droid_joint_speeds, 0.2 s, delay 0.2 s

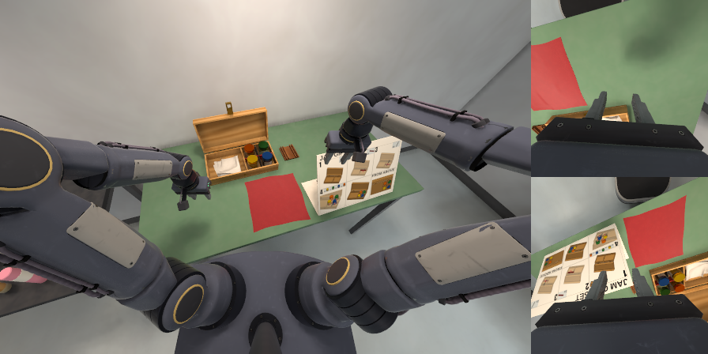R joints 38 14 53 103 -35 70 25, 431 -236 332, 12 0 -99, 0 100 0, 45. L joints -22 16 -28 126 -22 33 13, 370 244 192, 12 0 -99, 0 100 0, 45. Torso joints 586. Base. Head 0 55. Camera 44 0 789, 57 0 -82, 0 -100 0

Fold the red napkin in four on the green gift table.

[-0.01, 0.01, 0.00, -0.01, -0.01, 0.01, 0.01, 0.59, 0.01, 0.01, 0.00, -0.01, 0.01, 0.00, -0.01, 0.59, 0.000, -0.014, -0.016, -0.34, 0.00, 0.00]
